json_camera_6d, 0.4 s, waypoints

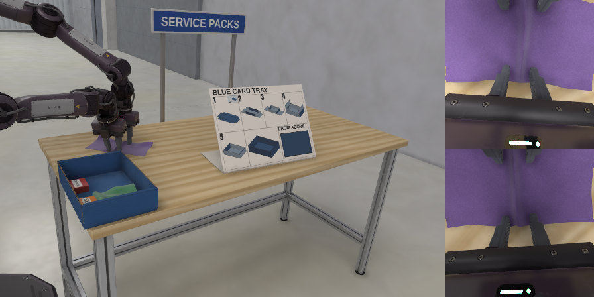R -407 0 1321, 0 80 60, 99 9 -12, 31. L -393 -32 1410, -7 92 37, -98 -13 15, 31. Base. Camera 533, 7 -93 -37
{"right": {"position": [-0.407, 0.000, 1.321], "rotation": [0.151, -0.589, 0.794, 0.989, 0.092, -0.120], "gripper": 0.031}, "left": {"position": [-0.393, -0.032, 1.410], "rotation": [-0.189, 0.357, -0.915, -0.980, -0.131, 0.152], "gripper": 0.031}, "base": [0.000, 0.000, 0.000]}

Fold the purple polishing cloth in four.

{"right": {"position": [-0.402, 0.003, 1.321], "rotation": [0.152, -0.588, 0.795, 0.988, 0.093, -0.120], "gripper": 0.011}, "left": {"position": [-0.387, -0.029, 1.410], "rotation": [-0.190, 0.356, -0.915, -0.979, -0.132, 0.152], "gripper": 0.012}, "base": [0.000, 0.000, 0.000]}
